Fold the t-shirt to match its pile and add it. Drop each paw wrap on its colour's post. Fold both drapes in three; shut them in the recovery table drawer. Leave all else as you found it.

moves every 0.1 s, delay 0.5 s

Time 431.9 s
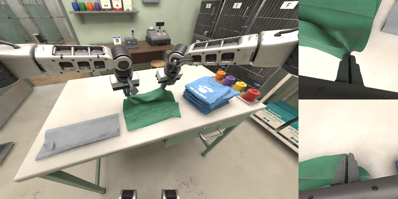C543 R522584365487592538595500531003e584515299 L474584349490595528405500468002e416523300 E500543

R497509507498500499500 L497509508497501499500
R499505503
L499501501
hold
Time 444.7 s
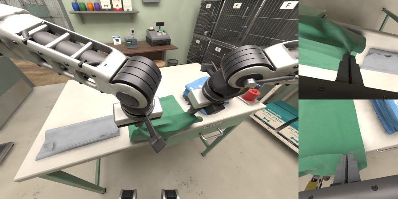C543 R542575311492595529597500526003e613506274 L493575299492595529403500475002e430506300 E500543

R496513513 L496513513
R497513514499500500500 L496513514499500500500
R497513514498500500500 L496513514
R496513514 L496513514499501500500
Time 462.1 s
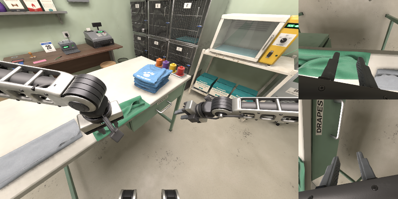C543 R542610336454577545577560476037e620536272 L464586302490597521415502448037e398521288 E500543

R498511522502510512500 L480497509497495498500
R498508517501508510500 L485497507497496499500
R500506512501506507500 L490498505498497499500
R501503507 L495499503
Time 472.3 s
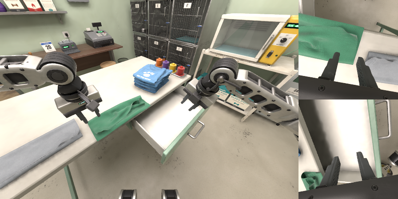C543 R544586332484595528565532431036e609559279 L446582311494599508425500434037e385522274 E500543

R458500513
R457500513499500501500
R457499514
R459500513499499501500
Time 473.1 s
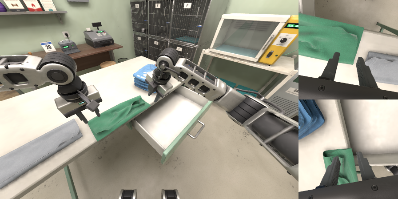C543 R505585345481595523565530430036e574558299 L446582311494599508425500434037e385522274 E500543

hold
hold
R501502501498500499490
R502503502497500497500
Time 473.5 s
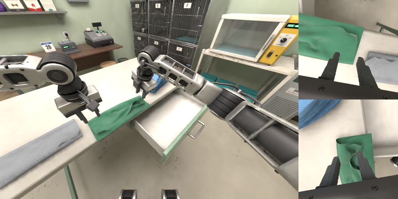C543 R491585349480596521565529430036e560555303 L446582311494600508425500434037e385522274 E500543

R502504503495500495500
R502505504494500494500
R501507504494500494500
R501509503494500494500
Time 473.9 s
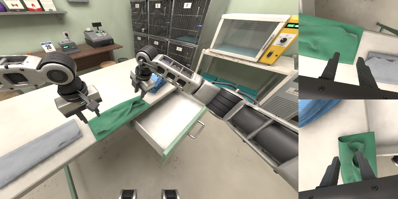C543 R490585350480595522565530430036e560555303 L446582311494600508425500434037e385522274 E500543

R501510502494500495500
R500511501495500496500
R499513501
R499514501500500499500
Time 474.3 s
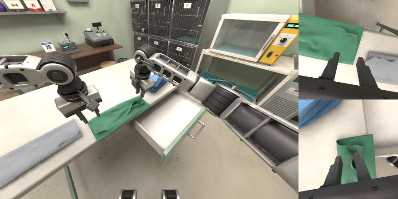C543 R491587351486598515567520429026e555552303 L446582311494600508425500434037e385522274 E500543

R500513501
R499510501
hold
R500501500
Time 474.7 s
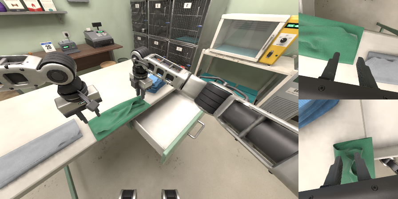C543 R491591352494600506568509427026e549550303 L446582311494600508425500434037e385522274 E500543

hold
hold
R500500500500500500492
R500502500
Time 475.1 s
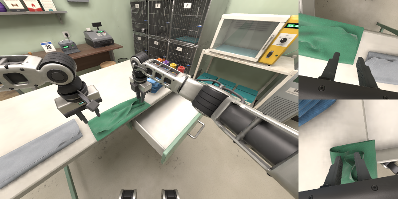C543 R490596352495600506568508427026e548552303 L446582311494600508425500434037e385522274 E500543

R501503499500500500492
hold
R500500500500500500496
R500500500
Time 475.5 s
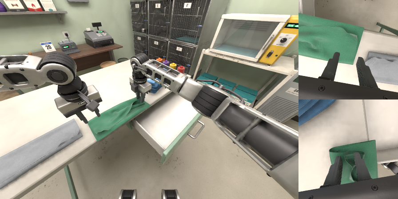C543 R490597352495600506568508427022e548552303 L446582311494600508425500434037e385522274 E500543

R500500500500500500497
hold
hold
hold
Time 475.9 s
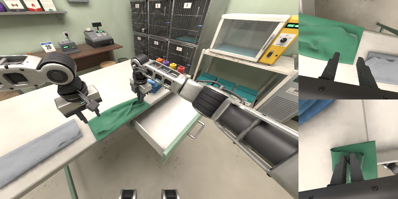C543 R491597352495600506568508427003e548552303 L446582311494600508425500434037e385522274 E500543

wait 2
R502498499502500502500
R504495498504500504500
R507493497507500507500
R508491497508500508500
R509490497509500509500
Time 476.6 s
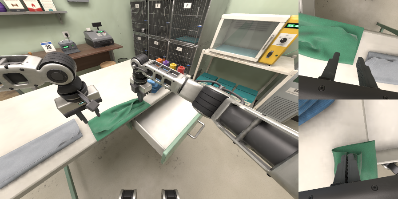C543 R491597352495600506568508427002e548552303 L446582311494600508425500434037e385522274 E500543

R507489498509500509500
R506490499509500509500
R504490500509500508500
R502491501509500508500
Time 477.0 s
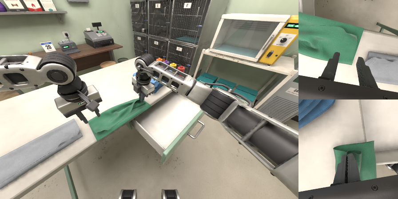C543 R493595351487598514567519429002e555555303 L446582311494600508425500434037e385522273 E500543

R501490502509500509500
R502491502509500509500
R502491502509500509500
R501491502509500509500
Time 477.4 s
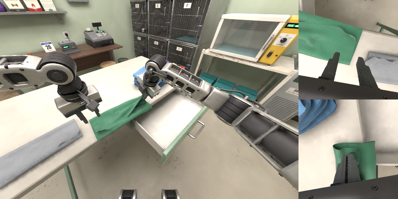C543 R496590350475593527563537432002e568559300 L446582311494600508425500434037e385522274 E500543

R501491502509500508500
R501493501507500507500
R501495501505500505500
hold
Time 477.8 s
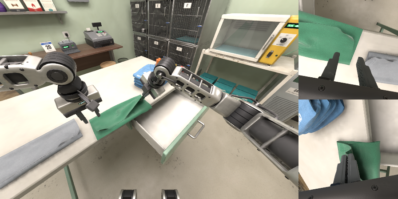C543 R497586351463584540558554439002e576563297 L446582311494600508425500434037e385522273 E500543

hold
hold
hold
hold
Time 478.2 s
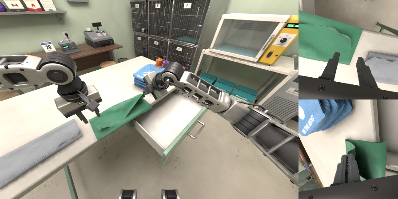C543 R497583352454574549551567446002e582566293 L446582311494600508425500434037e385522274 E500543

hold
R497497501
R493494502
R489491503499500499500
R487490504
R487491504499500499500
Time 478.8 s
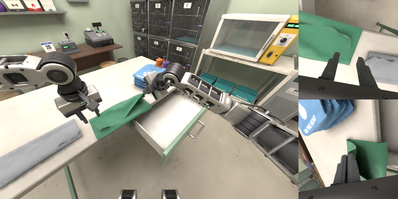C543 R497582352454573550550568447002e582567293 L446582311494600508425500434037e385522274 E500543

R487492505499500499500
R486494506498500498500
R486496506
R486497506499500499500
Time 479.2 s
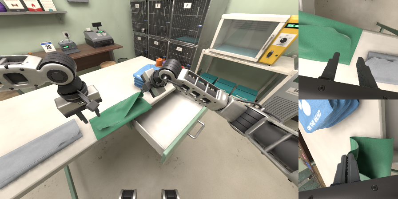C543 R494579353454574549551567446002e579566295 L446582311494600508425500434037e385522274 E500543

R487498507498500498500
R486499508498500498500
R486499509498500498500
R486499509498500498500
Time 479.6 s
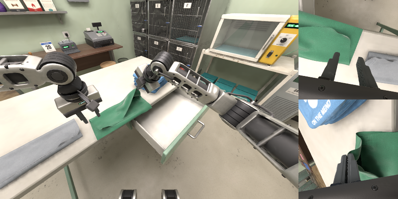C543 R488577355456576547552564444002e572562298 L446582311494600508425500434037e385522274 E500543

R486499508498500498500
R489500507
R493500505499500499500
R497500503
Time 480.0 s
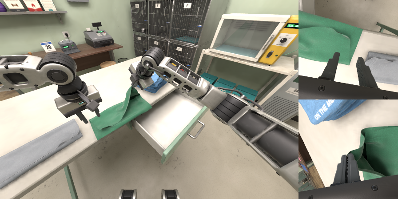C543 R482576358458579545554562443002e565559301 L446582311494600508425500434037e385522274 E500543

hold
hold
hold
hold
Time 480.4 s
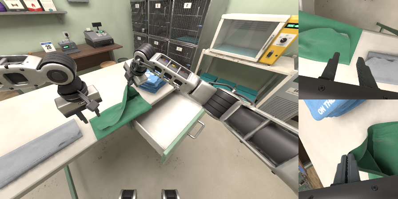C543 R476576362460581543556559441002e557555303 L446582311494600508425500434037e385522274 E500543

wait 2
R503501497501500501500
R506502495502500502500
R509503493503500503500
R511504492503500503500
R513505492503500503500
R513505492503500503500
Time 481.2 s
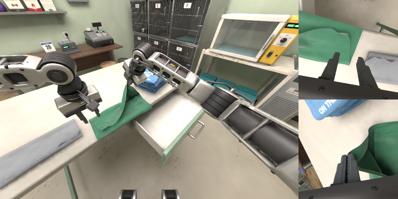C543 R476576362460581542556558441002e556554303 L446582311494600508425500434037e385522274 E500543

R512506492504500504500
R511506492504500504500
R511507492503500503500
R511507492503500503500
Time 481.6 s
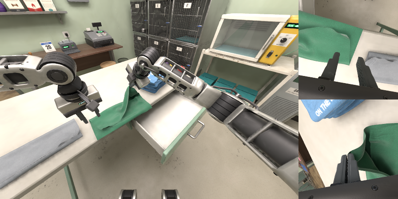C543 R480577359457578546554562443002e562559301 L446582311494600508425500434037e385522274 E500543

R511508492503500503500
R511508492504500503500
R511509492504500503500
R511510493504500504500
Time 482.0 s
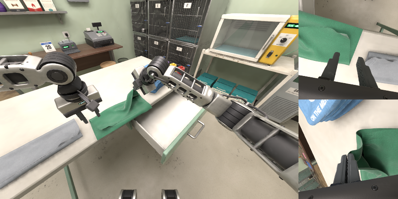C543 R485579356453573550550568447002e571564298 L446582311494600508425500434037e385522274 E500543

R510510493503500504500
R509510493503500503500
R509510493503500503500
R509511493503500503500
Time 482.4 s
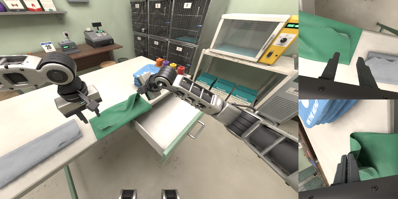C543 R490583352450568553547573450002e578569293 L446582311494600508425500434037e385522273 E500543

R509511493503500503500
R509512493503500503500
R508512493503500503500
R507512494503500502500
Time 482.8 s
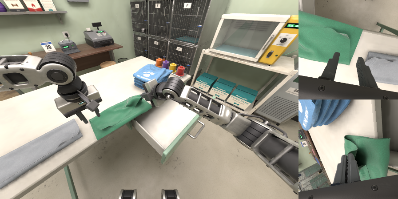C543 R494587349447563557543578454002e585574287 L446582311494600508425500434037e385522273 E500543

R506510496502500502500
R504507497
R502504498501500500500
hold
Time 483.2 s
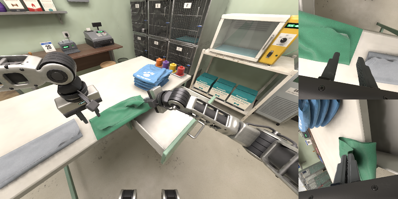C543 R498592346444558559539582458002e590578280 L446582311494600508425500434037e385522273 E500543

R500500500
hold
hold
hold
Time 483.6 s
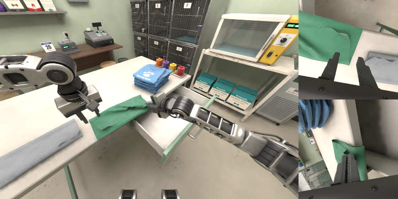C543 R501596344443554561537584460002e594581275 L446582311494600508425500434037e385522274 E500543

R502500501
R503500502
R505501503
R506501503
R507501504
R507501504
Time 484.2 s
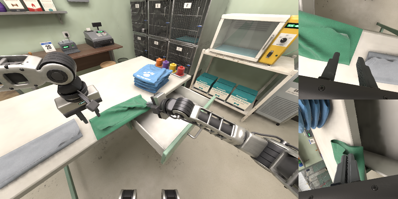C543 R501596343443554561537584461002e594581275 L446582311494600508425500434037e385522274 E500543

R505500503
R503500502
R502500501
hold
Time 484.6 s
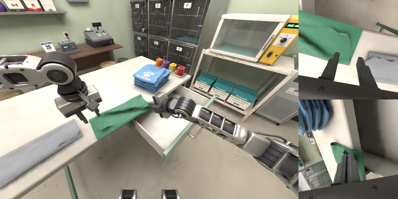C543 R503597345443554561537584461002e595580274 L446582311494600508425500434037e385522274 E500543

hold
hold
R500500500500500501512
hold
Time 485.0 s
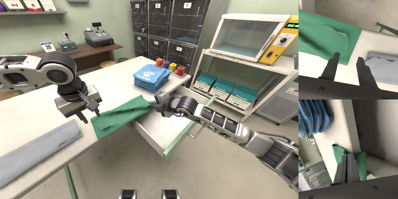C543 R505597346443554561537584461002e597579274 L446582311494600508425500434037e385522274 E500543

R500500500500500500500
hold
hold
hold
R506496494 L500500500500500500505
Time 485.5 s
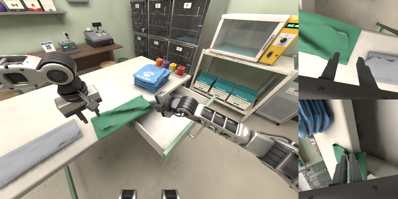C543 R505597346442554561537584461014e597579274 L446582311494600508425500434037e385522274 E500543

R511491488
R510489489500497497500
R505489493501494494500e511483507
R501490497501491492500e507480513 L499501501499500500500
R499491499501488490500 L500501501499501500500
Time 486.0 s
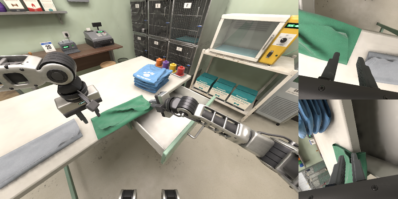C543 R505597346442554561537584461014e597579274 L446582311494600508425500434038e385522273 E500543

R498492500501487489500 L500502501
R497493501501488489500 L500502501
R496493501501488489500 L500502501500501499500
R495493501501488489500 L500502502499501499500
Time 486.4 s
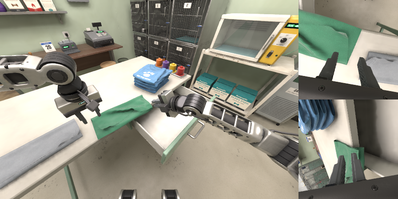C543 R509592341442557559544582464014e602575273 L446582311494600508425500434042e385522274 E500543

R495494502501488489500 L500502502
R495495502501488489500 L500503502500501500500
R495496501501487489500 L500503502500501500500
R495497501501487489500 L500503502
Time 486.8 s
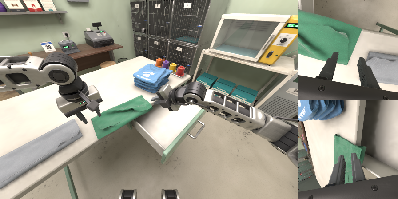C543 R508589342442565549563574475014e602567280 L446583311494600507424500435042e385523274 E500543

R495497502501488490500 L501503502499501499500
R495498503502488490500 L500503502
R495499503502488489500 L500502502
R494499502501488489500 L500502502500501500500
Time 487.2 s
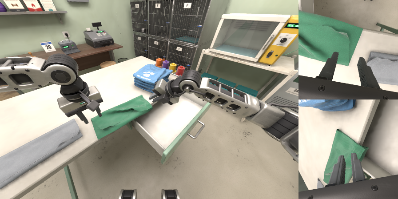C543 R506586342446574539578562489014e598561287 L446584312495600506423500436042e385523274 E500543

R494500502501488489500 L500502502499501499500
R494501503501488489500 L500503502499501499500
R494501504501488489500 L500503502
R493501504502488489500 L500502502500501500500
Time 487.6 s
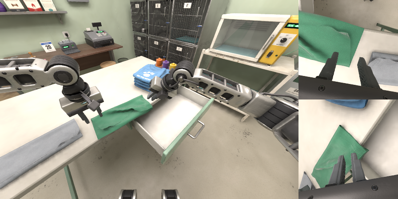C543 R503585343452582531587549506014e593556293 L446586313496600505423500437042e386524275 E500543

R492501505502488489500 L500502502
R492502505501488489500 L500503502499501499500
R492503505501488489500 L500503502
R492503505502488490500 L500502502499501499500
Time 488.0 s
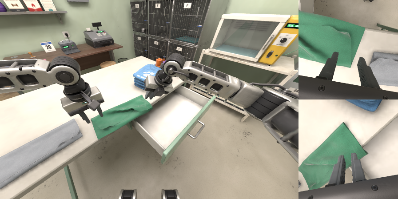C543 R501585344461589524591534523014e586551298 L446587314496600504422500438042e386524275 E500543

R492504506502488490500 L501503501
R492504506501489489500 L501503502500501500500
R493503504501491491500 L500502502500501500500
R495502503501494494500 L500501501
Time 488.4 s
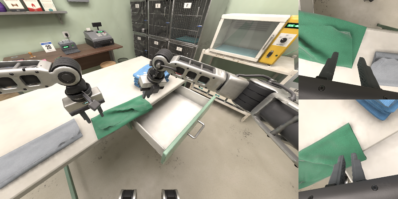C543 R498586347472594520590518541014e577547302 L446588315497600503421500439042e386525275 E500543

R498502502501497498500
hold
R500500500500500500500
hold
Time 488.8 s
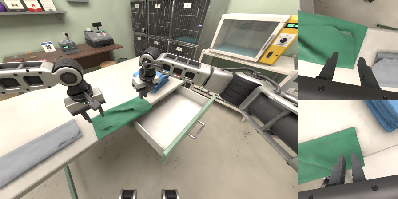C543 R494588349484597517583503556014e567543305 L446589315498600503420500440042e386525276 E500543

hold
R500504500500500500523 L500503500500500500495
R500507500 L501506500
R500511500 L502510499
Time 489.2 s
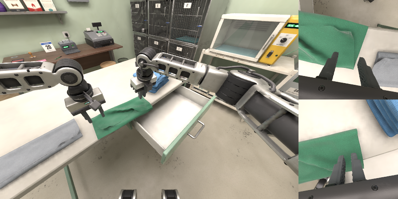C543 R493588350487598518580500560014e563542305 L446589316498600503420500440042e386525276 E500543

R500513500 L503512499
R500514500 L502513499
R500514501 L501513500
R500514500 L500514500e500502501
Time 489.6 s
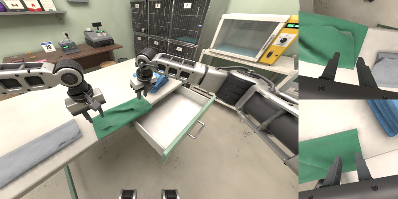C543 R493589350487598518580500560037e563542305 L446590316498600503420500440037e386526276 E500543

R500514500 L500513500e500501501
R500510500 L500510500
R500507500 L500508500
R500504500
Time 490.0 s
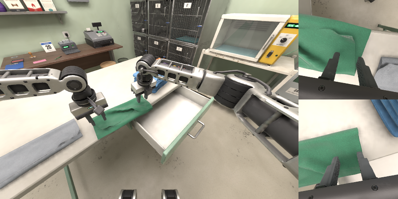C543 R493595350487598518580500560037e563545305 L447595315498600503420500440037e387527277 E500543

hold
hold
R498502499499500500492 L502502501499500500492
R497502498 L503502502
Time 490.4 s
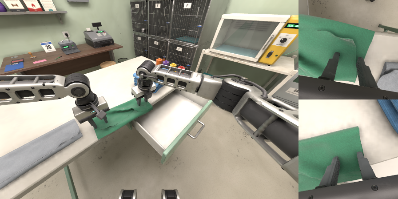C543 R493600350487598518580500560037e563547304 L447600315498600503420500440037e388529278 E500543

R496502497500500500492 L503502502
R496502496500500500492 L503502502500500499492
R496502496499500500492 L504502503
R496502497499500500492 L504502503500500500492
R496502497500500501492 L504502503
